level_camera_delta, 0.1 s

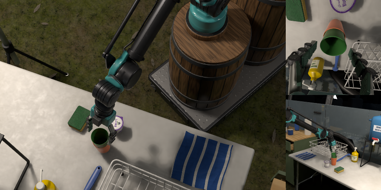R -212 1740 592, -18 95 -27, 83 0 -56, 86. Camera 1891, -2 92 40, 100 3 0

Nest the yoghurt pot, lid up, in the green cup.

R509484514500501500500
